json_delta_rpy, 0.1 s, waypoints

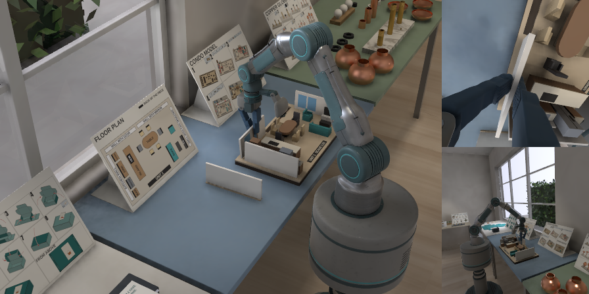R 529 -208 86, -10 2 -99, -99 -2 10, 7. Base. Camera -412 1600 1463, 42 -69 -58, -86 -51 -1

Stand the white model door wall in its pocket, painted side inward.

{"arm": {"position": {"x": -3.6, "y": 0.5, "z": -2.3}, "rotation": {"roll": -0.6, "pitch": -2.5, "yaw": 0.3}, "grip": 0.00}, "base": {"forward": 0.1, "left": 0.0, "turn_left": 0.0}}
